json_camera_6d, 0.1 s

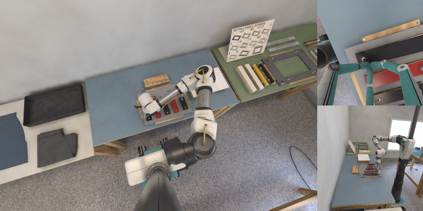R -76 71 1116, 0 35 94, 51 -81 30, 0, tips 0 -7 198, 5 2 197, -5 2 197. Base. Camera 1138, 0 -36 -93
{"arm": {"position": [-0.076, 0.071, 1.116], "rotation": [-0.862, -0.473, 0.182, 0.507, -0.807, 0.304], "gripper": 0.000, "thumb": [0.000, -0.007, 0.198], "index": [0.005, 0.002, 0.197], "middle": [-0.005, 0.002, 0.197]}, "base": [0.000, 0.000, 0.000]}

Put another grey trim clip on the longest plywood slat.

{"arm": {"position": [-0.077, 0.071, 1.116], "rotation": [-0.863, -0.470, 0.183, 0.505, -0.806, 0.310], "gripper": 0.000, "thumb": [0.000, -0.010, 0.199], "index": [0.009, 0.005, 0.199], "middle": [-0.009, 0.005, 0.199]}, "base": [0.000, 0.000, 0.000]}
